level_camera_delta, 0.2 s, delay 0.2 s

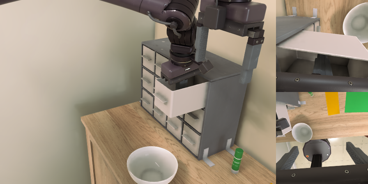R 162 193 471, 0 100 0, 48 0 -88, 110. L 131 375 684, 8 98 18, -88 16 -45, 0. Camera 613, 0 47 88, 100 -1 0

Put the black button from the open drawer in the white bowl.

R500500501500500500500 L527501522505504473501
